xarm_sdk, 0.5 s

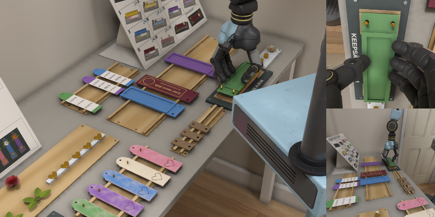R 494 13 55, -1 0 -100, 84 54 0, 33, tips 0 -30 176, 30 26 178, 0 26 178, -30 26 178. Camera -551 719 853, 73 -33 -60, -41 -91 -1
arm.set_servo_cartesian([493.7, 12.7, 54.5, -179.9, -0.4, 122.6])
arm.set_gripper_position(183)
arm.move_thumb(0.0, -29.9, 176.1)
arm.move_index(30.3, 26.2, 178.2)
arm.move_middle(0.0, 26.1, 178.1)
arm.move_ring(-30.3, 26.0, 178.0)

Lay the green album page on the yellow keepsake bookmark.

arm.set_servo_cartesian([493.6, 11.9, 47.2, -180.0, -0.3, 122.5])
arm.set_gripper_position(176)
arm.move_thumb(0.0, -29.9, 175.6)
arm.move_index(30.3, 28.7, 178.2)
arm.move_middle(0.0, 28.6, 178.1)
arm.move_ring(-30.3, 28.6, 178.0)
